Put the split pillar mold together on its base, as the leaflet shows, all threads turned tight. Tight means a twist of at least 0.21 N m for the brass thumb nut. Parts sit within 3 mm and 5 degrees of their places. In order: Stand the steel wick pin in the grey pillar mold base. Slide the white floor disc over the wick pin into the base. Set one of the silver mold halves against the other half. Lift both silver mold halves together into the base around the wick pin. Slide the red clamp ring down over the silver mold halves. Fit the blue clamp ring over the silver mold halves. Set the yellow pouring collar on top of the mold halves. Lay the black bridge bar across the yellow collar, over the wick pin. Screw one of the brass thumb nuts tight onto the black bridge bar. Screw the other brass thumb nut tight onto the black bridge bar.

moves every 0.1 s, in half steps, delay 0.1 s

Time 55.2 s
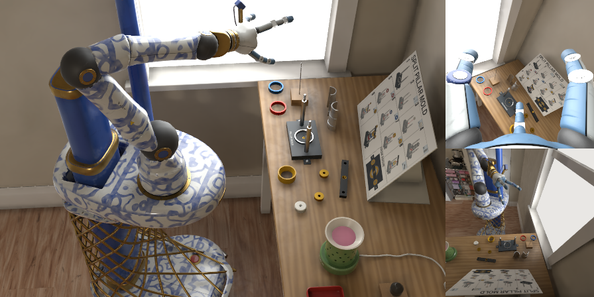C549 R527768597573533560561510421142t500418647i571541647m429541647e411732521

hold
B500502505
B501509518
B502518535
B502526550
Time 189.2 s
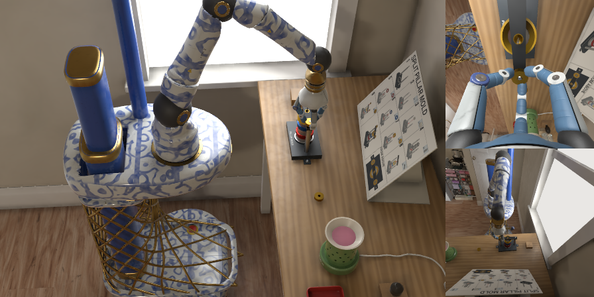C549 R560843581500600500585500447021t500481646i518507646m488513645e492736587

R500498500500490500500i463485473m524471475
hold
Rt501529483i462486473m523470475
R498498501
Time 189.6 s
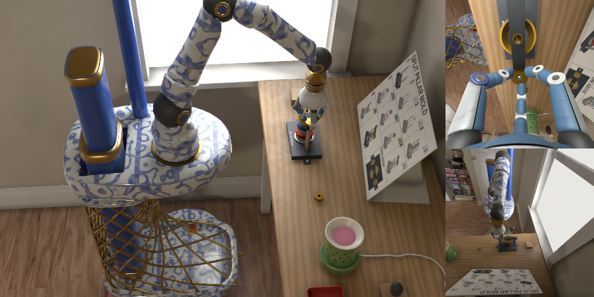C549 R561843581500600501586500449021t500481646i518507646m487512645e492736586

hold
R498498501499500498500t500515493i479492489m515484489
R498498501499498498500t500499500i500499500m501500500
R498498501500496500500i501500500m499500500
Rt500499500i501500500m499500500
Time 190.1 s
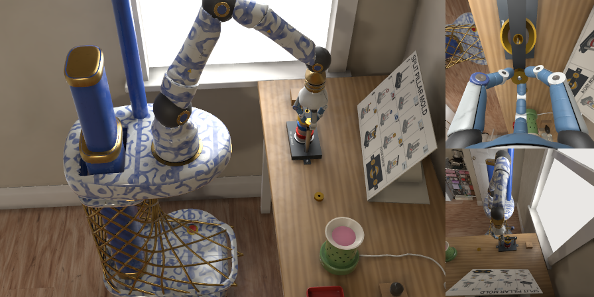C549 R560843581501600500587499450023t500480646i519508647m486513646e492735586

Rt500498499i500501499m499500499
Rt500498499i501501499m498500499
Rt500492500i507505499m491502500
Rt500498501i503503500m493499501
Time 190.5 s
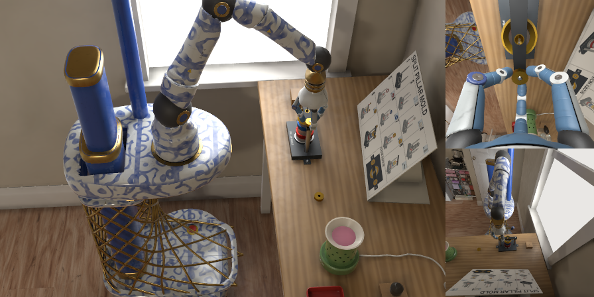C549 R560843581501600501587500451029t500477646i521510646m484514646e492735586

R499484498499500498500t500494501i505505500m491501501
R499462498500500496500t500495500i504504500m494502500
R500436496500496491500i503503500
R500422488499488487500m498501500
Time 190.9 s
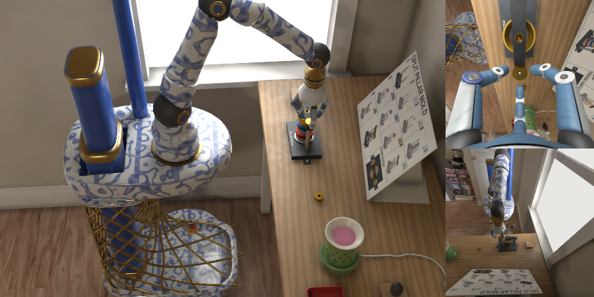C549 R560837581503600500587498452044t500470647i527515646m474515646e490734585

R501436472498468483500
R503464455494448481500
R507492446490438482500
R508510443487436484500
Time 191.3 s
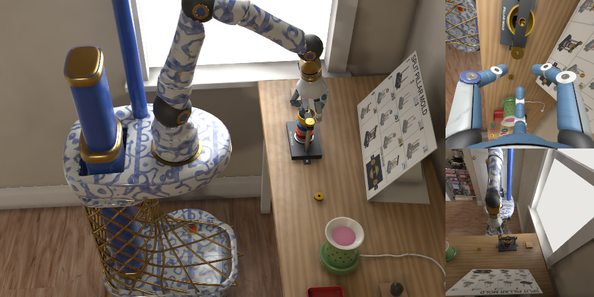C549 R561827572517599501597483483047t500468646i527516646m473516646e478728574

R507518442483434486500
R505520443482434487500
R506520444481434490500
R507520442478432494500
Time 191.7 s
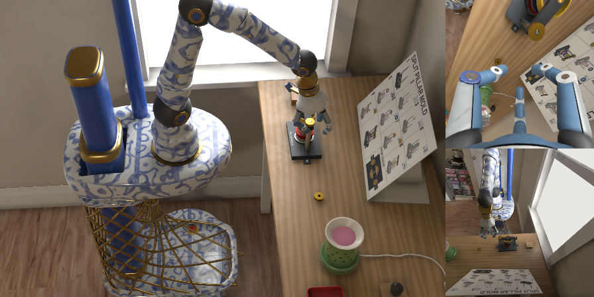C549 R563830562525597499593476526047t500468646i527516646m473516646e478727571

R508520441478434498500
R508522441478434501500
R508524441479434503500
R508524443479434507500
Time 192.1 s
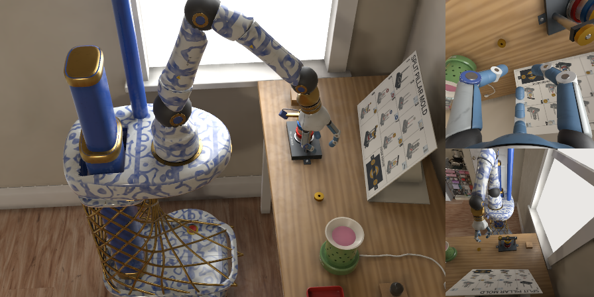C549 R565835549528596497569482570047t500468646i527516646m473516646e482728568

R508540443479436507500
R508562448482440508500
R506576460487454505500e560528485
R502578478492474502500
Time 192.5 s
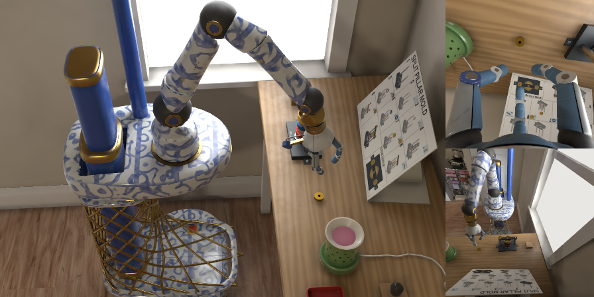C549 R566845537524597495532497595047t500468646i527516646m473516646e491731564

R500568491496488500500
R499550498
R500528500
R498510501
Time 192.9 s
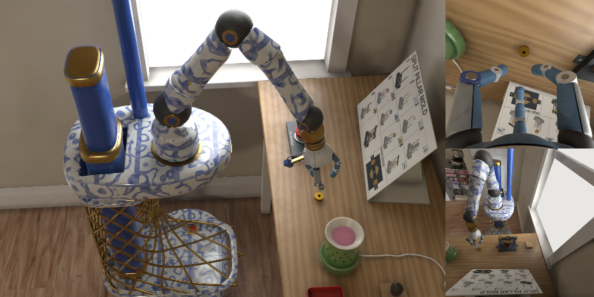C549 R566858536524597494524500597047t500468646i527516646m473516646e501737561

hold
hold
R502510499500500509500
R502522499502500517500
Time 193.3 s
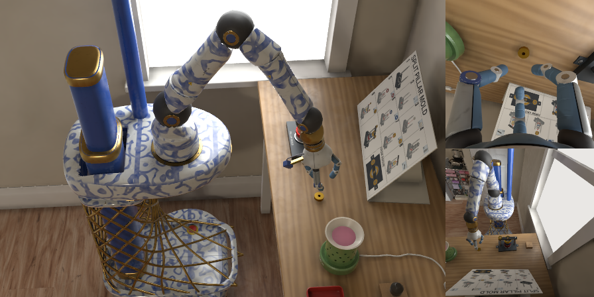C549 R566859536524597494525500597047t500468646i527516646m473516646e502737561

R503534501506500524500
R502542499507498528500
R504554498506498524500
R504558498505500518500
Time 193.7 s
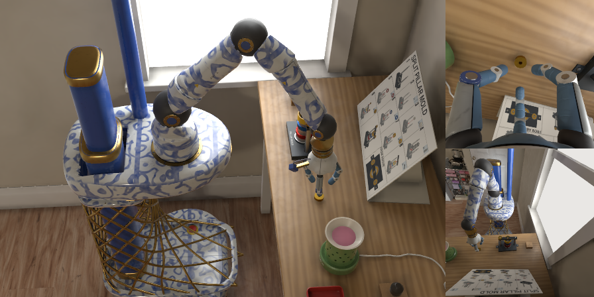C549 R566867536506600498524500597047t500468646i527516646m473516646e511744561

R500552500
R499544503t500502500i498499500m502498500
R500530500500500500500t500504500i496498500m504497500
R499522498t500504500
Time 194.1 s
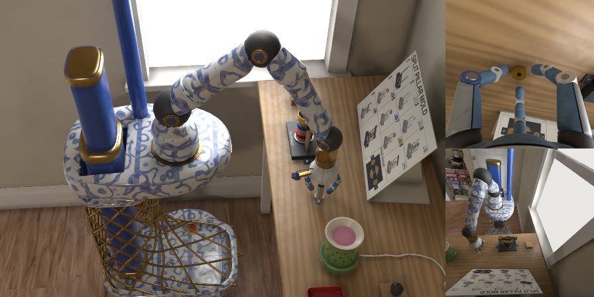C549 R566877536500600500524500597045t500469646i526515646m474515646e519752560

Rt500504500i497498500m503498500
Rt500505499i493496498m507496498
R500500500t500501500i499499500m501499500
Rt500504499i494497498m506497498
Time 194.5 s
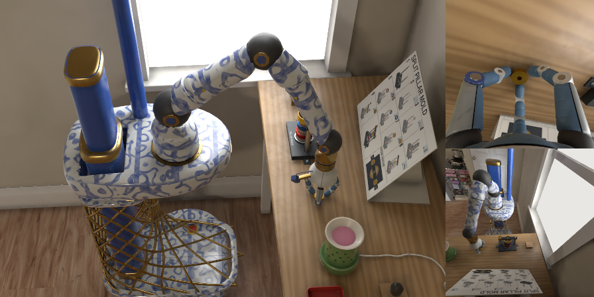C549 R566879536500600500524500597032t500475646i521512646m480512646e520754559

Rt500501501i500500501m500500501
Rt500503501i498499501m502499501
Rt500503501i498499501m502499501
Rt500505500i497498500m503498500
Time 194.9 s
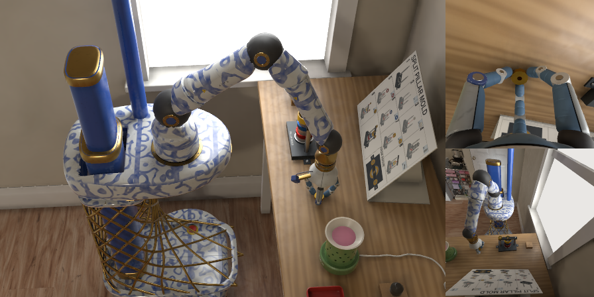C549 R566880536500600500524500597029t500477647i519511646m481511646e520754559

Rt500503500i496498500m504498500
Rt500503498i496498498m504498498
Rt500508496i490494495m510494495
Rt500513494i485491491m515491491
Ri484491491m516491491
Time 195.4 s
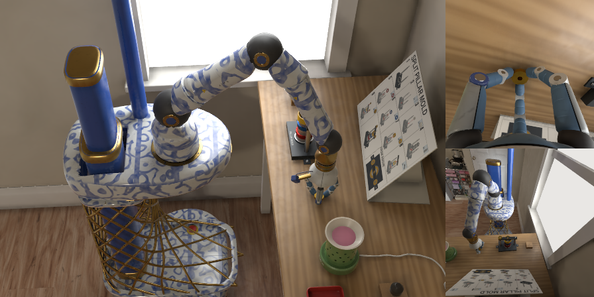C549 R566880536500600500524500597024t500480646i517510646m483510646e520754559

hold
Ri485491492
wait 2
R500478500499500498500
R500454500
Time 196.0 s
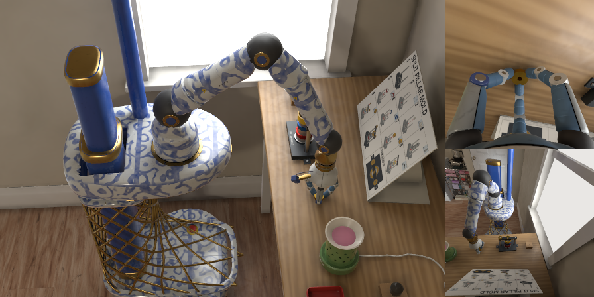C549 R566880536500600500524500597023t500480646i517510646m483509646e520754559

R498430501498500496500
R500412500499500494500e451452518
R499392503499498494500
R498380505498496492500m516493493
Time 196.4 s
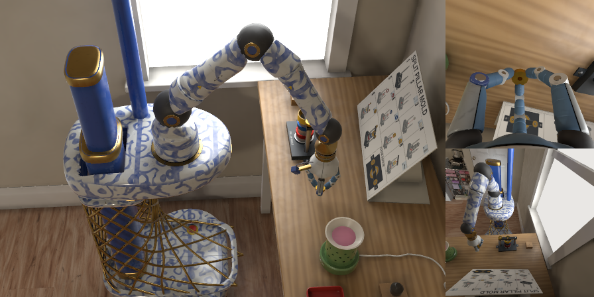C549 R567866536503600499524500597023t500480646i517510646m483509646e513746561

R496376518497486490500
R494382535498472488500
R492402557495456487500
R491428576494442485500
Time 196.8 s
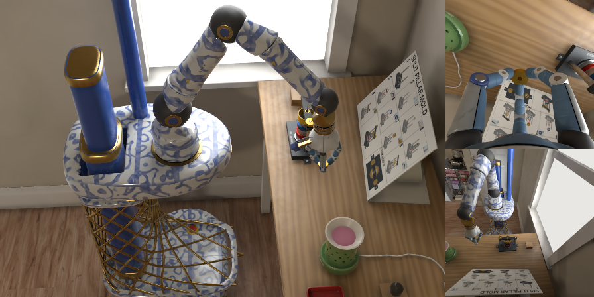C549 R566838541513599498509501600023t500480646i517510646m484509646e490731564

R493454586492434486500
R491474587491432487500
R491484587489434488500
R489486588488434491500
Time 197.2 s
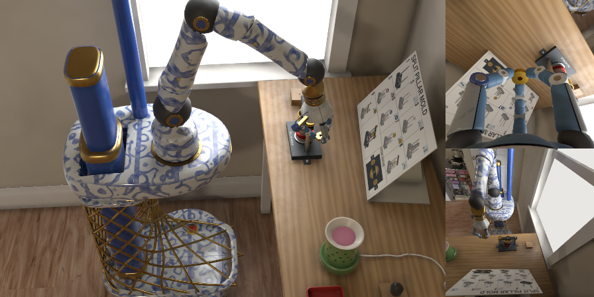C549 R564830557522597500469507595023t500480646i517510646m484509646e481728565

R490488590487434493500
R493490591487432498500
R492492589486432503500
R492492589485434506500
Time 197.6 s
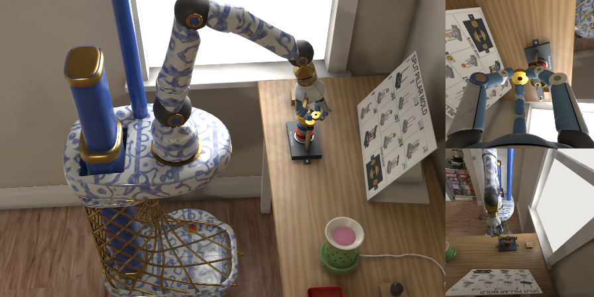C549 R562827578526596503425519563023t500480646i517510646m484509646e476726568

R492494589487434509500
R494496588489434513500
R495500585492436514500
R494504584492436514500
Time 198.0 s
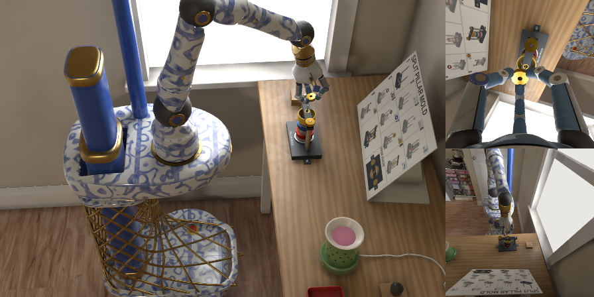C549 R560826594519598503405518525023t500480646i517510646m484509646e479728571

R495520569493446516500e545520532
R498536554494460517500
R499544530495478516500
R500540512496490514500
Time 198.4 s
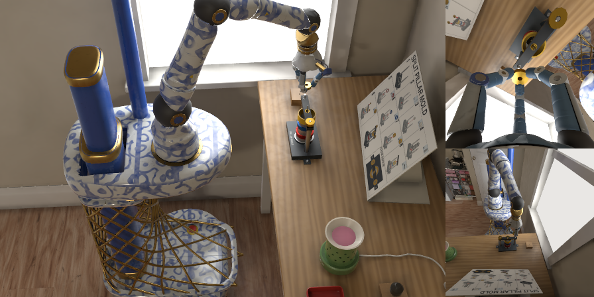C549 R559831610505600502402505483023t500480646i517510646m484509646e491733578

R501522502m516493491
R500508500
hold
R499498498
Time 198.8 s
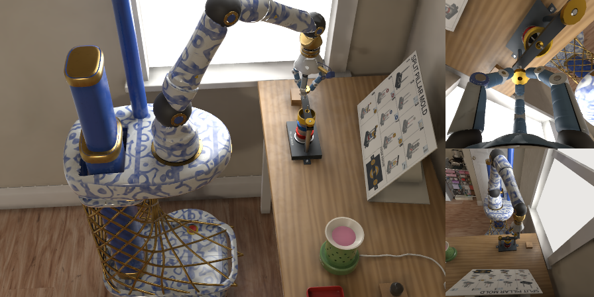C549 R559836611500600501402500481023t500480646i517510646m484509646e494735579

hold
hold
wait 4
R500502500498500501500
R500506500
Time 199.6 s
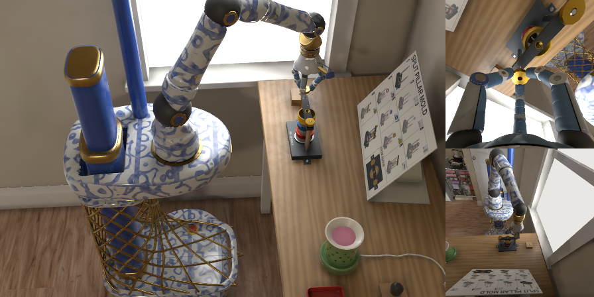C549 R559836611500600501402501481023t500480646i517510646m484509646e494735579

R501508502
R500508500
R500508500
R500508500
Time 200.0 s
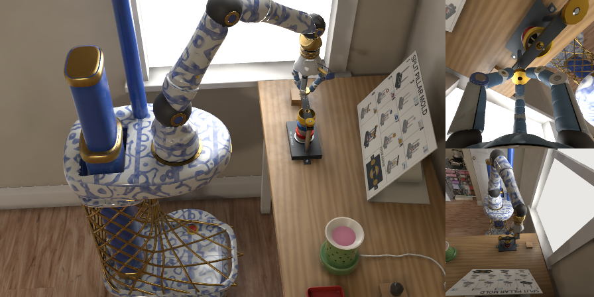C549 R559837611500600500402500481023t500480646i517510646m484509646e495735580

R501506502
R500504500
R500504500
R500504500
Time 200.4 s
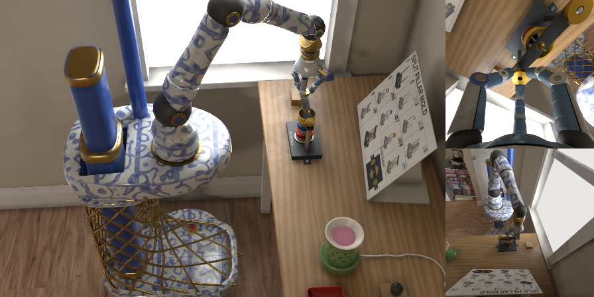C549 R559839611500600500402500481023t500480646i517510646m484509646e495736580

R500504500
R500504500
R500506500
R500508500
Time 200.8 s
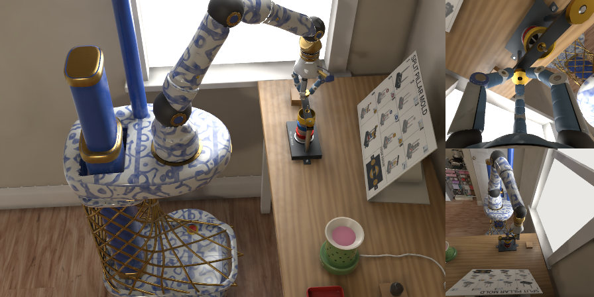C549 R559840611500600500402500481023t500480646i517510646m484509646e496736580

R500510500
R500508500
hold
R500500500
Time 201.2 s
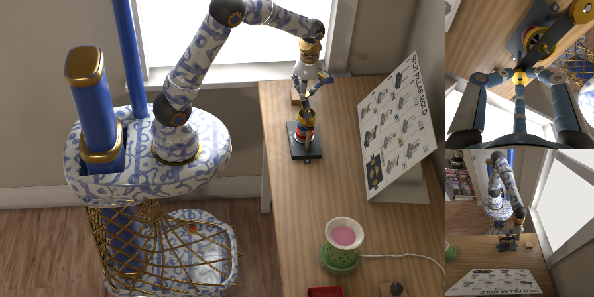C549 R559842611500600500402500481023t500480646i517510646m484510646e497736581

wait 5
R501500497500550500500
R501500497500598500500
R501500497500620500500
R499500498500622500500
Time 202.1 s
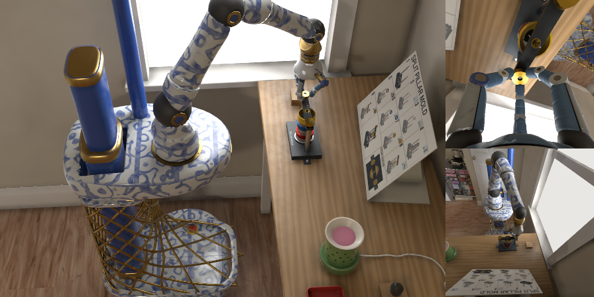C549 R559842611500600500401500515023t500480646i517510646m484510646e496736582

R499500498498624501500
R499500498498622501500e489502526
R499500498500622500500
R498500496500622500500
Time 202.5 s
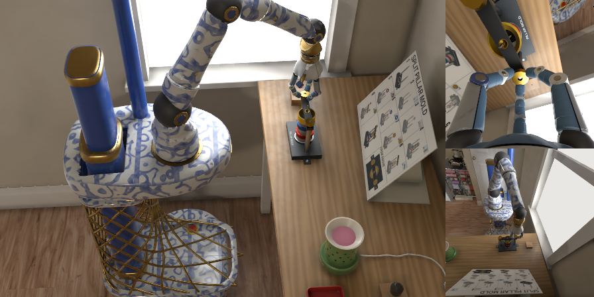C549 R559842611500600500450500586023t500481646i517510646m484510646e494737586

R498500496500624500500
R497500499498622501500
R497500499498622501500e487506530
R497500499500622500500t501511495i483491491m515491492
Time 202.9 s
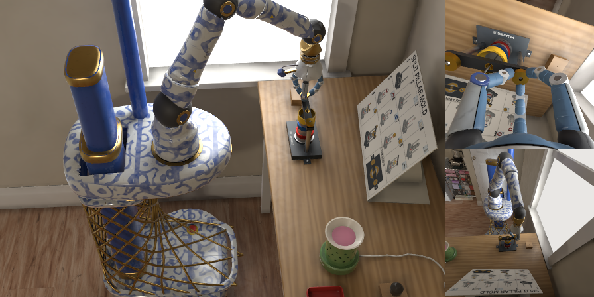C549 R559842611500600500535500594023t500481646i517510646m484511646e492737590

R497500499499620498500
R497500499500624500500
R497500499498624501500
R498500501498622501500e487512535
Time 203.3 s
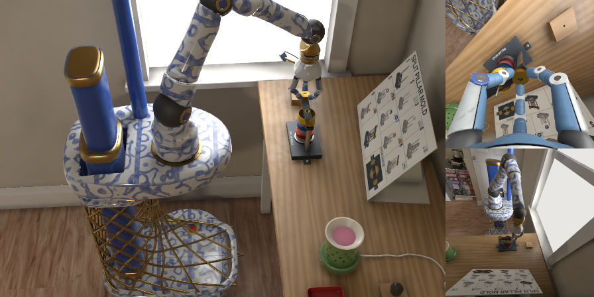C549 R559842611500600501595500532023t500481646i517510646m484510646e490738596

R498500501499624498500
R498500501499624498500
R498500501500622500500e489516538
R500500500500620500500
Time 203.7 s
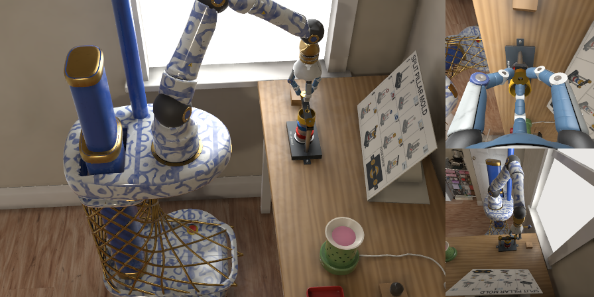C549 R559842611501600500584500445023t500481646i518510646m484510646e487741603

R500500500500622500500
R500500500498622501500
R500500500498622501500
R500500500497622499500e487530543
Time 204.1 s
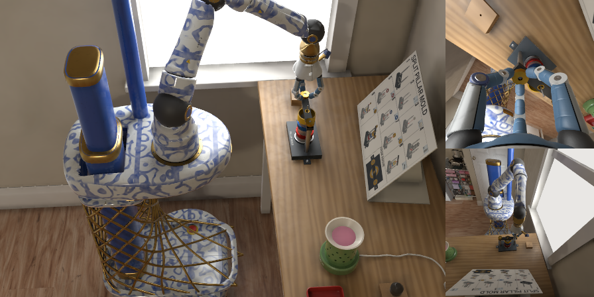C549 R559842611500600500511500401023t500481646i518510646m484510646e485745611

R500500500499624498500
R500500500500616500500t501508497i487494494m511494495
R500500500500576500500t500503499i495498498m504498498
R499500498498522501500t500499500i501500500m499500500
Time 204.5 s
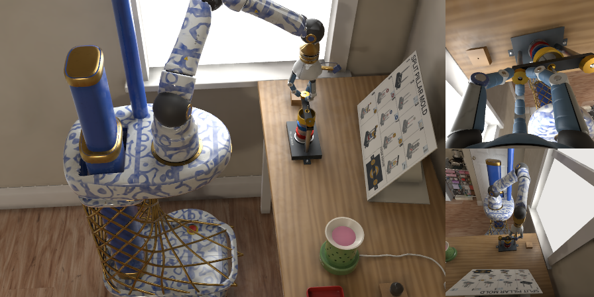C549 R559842611500600500425500434023t500480646i518510646m484510646e483751619

R499500498500456500500i501501500m499501500
R499500498500406500500t500499500i501501500m499501500e504478475
R499500498500380500500t500498500i502501500m499502500
R500500500500376500500t500494500i505502500m495503500
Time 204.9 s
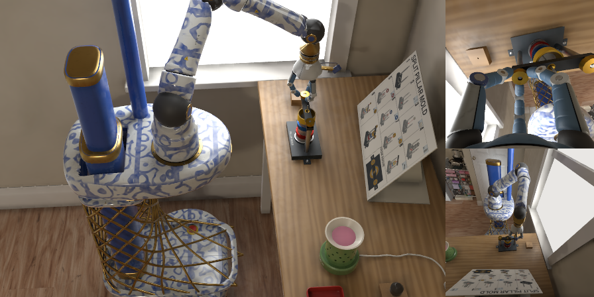C549 R559842611500600500446500416027t500478647i519512646m482511646e483749617

R500500500501378502500t500492500i507504500m493504500
R499498498501378502500t500494500i505503500e509478463
R500498500502378499500
R500498500502378499500
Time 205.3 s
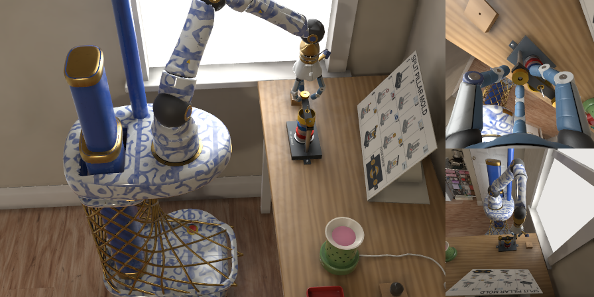C549 R559842611500600500533500405041t500471647i525515646m476514646e485744609

R502498499501378502500
R502500499501378502500
R500500500500376500500e511488471
R499500498500378500500
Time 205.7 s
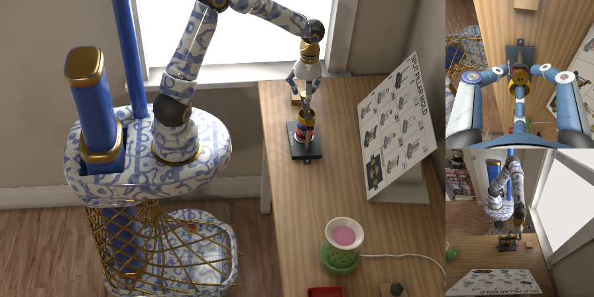C549 R559842611500600500594500467043t500470647i526515646m475515646e488740601

R500500500501378502500
R502500499501378502500
R500498500501378502500e508494477
R498498501500380500500
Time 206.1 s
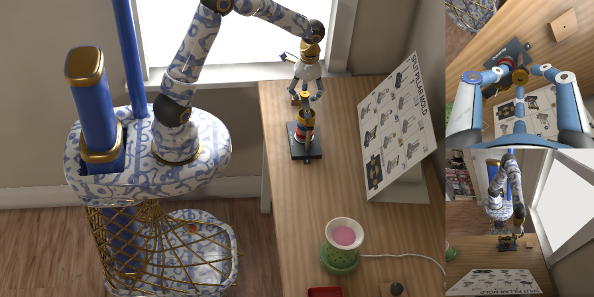C549 R559842611500600500585500553043t500470647i526515646m475515646e491738595

R500500500500378500500
R502500499501376502500
R502498499501378502500
R500498500502380499500
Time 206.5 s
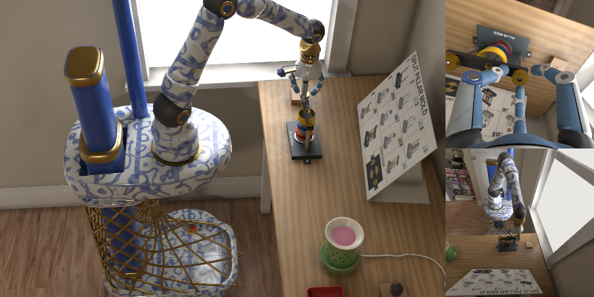C549 R559842611500600500512500599043t500470647i526515646m475515646e493737590

R498500501502378499500e506498483
R499500498500378500500
R500500500501378502500
R499500498501378502500t500503500i498499500m501499500
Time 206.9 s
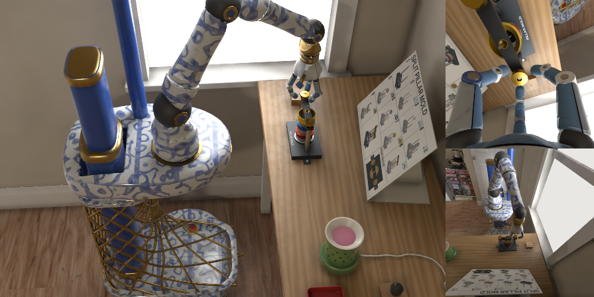C549 R559842611500600500431500572043t500470647i526515646m475515646e494737585

R500500500500376500500t500505500i496498500m503498500
R500500500500384500500t500505500
R500498500500426500500t500505500i496498500m503498500
Rt500505500i496498500m503498500
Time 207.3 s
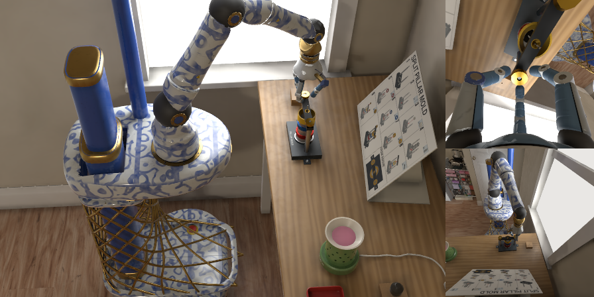C549 R559842611500600499401500486036t500475647i523513646m477513646e497737580

R500500500t500505500i496498500m503498500
R500500500500500500500t500505500i496497500m503498500
Rt500500499i496497500m503498500
R499500498500506500500t500499499i496497500m503498500
